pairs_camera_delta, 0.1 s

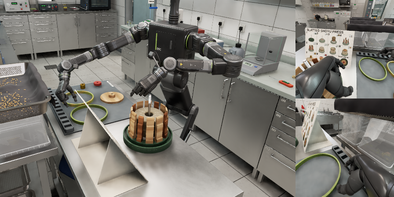R -442 21 1417, 43 88 22, -38 40 -83, 40, tips 15 10 125, 15 86 126, 6 44 74, -10 40 66, -21 38 60. L -60 -34 1270, -54 55 64, 53 -36 77, 40, tips 15 -9 124, 15 -84 125, 6 -44 75, -10 -40 66, -22 -39 59. Base. Camera 741, 5 -89 -45

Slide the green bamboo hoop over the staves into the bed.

R: position x=+0 y=+1 z=+0 rotation rx=-0.1 ry=-0.1 rz=+0.2 grip=-1 thumb thumb_x=+0 thumb_y=-1 thumb_z=+0 index index_x=+0 index_y=-2 index_z=+0 middle middle_x=+0 middle_y=+0 middle_z=+1 ring ring_x=+0 ring_y=+0 ring_z=+0 little little_x=+0 little_y=+1 little_z=+0 | L: position x=-51 y=+24 z=+32 rotation rx=-0.7 ry=-8.1 rz=-6.2 thumb thumb_x=+0 thumb_y=+0 thumb_z=+0 index index_x=+0 index_y=+0 index_z=+0 middle middle_x=+0 middle_y=+0 middle_z=+0 ring ring_x=+0 ring_y=+0 ring_z=+0 little little_x=+0 little_y=+0 little_z=+0 | base forward=+0 left=+0 turn_left=+0.0
